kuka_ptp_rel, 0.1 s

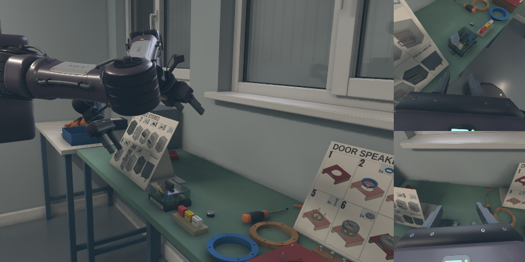R joints 81 70 -62 126 -71 -29 -50, 554 -243 353, 78 8 -62, 10 -99 0, 80. L joints 89 58 -104 126 -40 -12 -89, 442 55 176, 32 -52 -79, -86 -52 -1, 44. Torso joints 785. Base. Camera -125 -1047 498, 65 73 -20, 75 -66 2

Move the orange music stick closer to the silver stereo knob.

R: PTP_REL {A1 -0.06, A2 -0.06, A3 -0.06, A4 -0.22, A5 0.15, A6 0.00, A7 -0.20}
R: GRIP(80.1)
L: PTP_REL {A1 -0.02, A2 -0.15, A3 0.00, A4 -0.21, A5 0.00, A6 0.09, A7 0.00}
SET_base({forward -5.8, left -8.0, turn_left -0.47})
